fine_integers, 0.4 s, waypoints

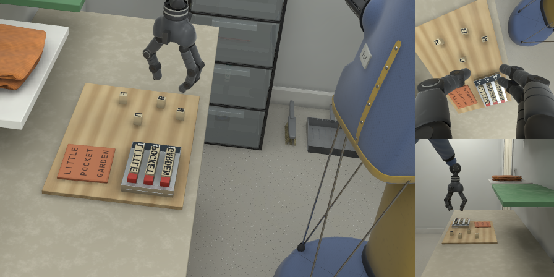R 648 -114 188, 0 1 -100, -78 63 1, 60, tips 0 -42 176, 15 40 178, -15 40 178. Base. Camera 955 1358 1148, -22 -76 -61, -97 21 9
64757,-11430,18758,-13582,28318,142,5973,0,-4190,17639,1517,4046,17808,-1517,4019,17794,0,0,0

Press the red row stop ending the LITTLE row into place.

done
